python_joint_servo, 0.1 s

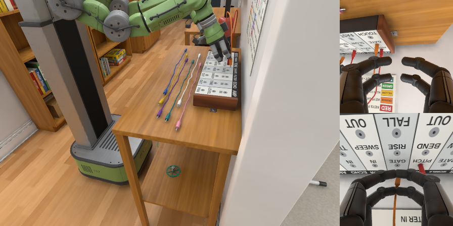R joints -23 24 22 64 137 99 81, 683 -3 855, 51 -2 -86, 0 100 -2, 0, tips 18 -5 131, 18 4 132, -18 6 129, -18 -7 130. L joints 15 -34 75 65 41 -71 -98, 605 253 886, 75 -13 -64, 17 99 -1, 16, tips 18 16 131, 18 -16 131, -18 -16 130, -18 16 131. Torso joints 657. Base. Camera 689 -800 1183, -25 75 -61, 96 28 -4
right.servo_j([-0.398, 0.419, 0.391, 1.118, 2.393, 1.729, 1.407])
right.gripper.move(0.000)
right.move_thumb(0.018, -0.005, 0.131)
right.move_index(0.018, 0.004, 0.132)
right.move_middle(-0.018, 0.006, 0.129)
right.move_ring(-0.018, -0.007, 0.130)
left.servo_j([0.260, -0.598, 1.308, 1.141, 0.724, -1.245, -1.702])
left.gripper.move(0.016)
left.move_thumb(0.018, 0.016, 0.131)
left.move_index(0.018, -0.016, 0.131)
left.move_middle(-0.018, -0.016, 0.130)
left.move_ring(-0.018, 0.016, 0.131)
torso.move(0.657)
base.move(0.000, 0.000, 0.000)

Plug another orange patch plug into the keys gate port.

right.servo_j([-0.426, 0.449, 0.392, 1.071, 2.305, 1.778, 1.382])
right.move_thumb(0.018, 0.015, 0.114)
right.move_index(0.018, -0.026, 0.104)
right.move_middle(-0.018, -0.019, 0.108)
right.move_ring(-0.018, 0.018, 0.108)
left.move_middle(-0.018, -0.016, 0.131)
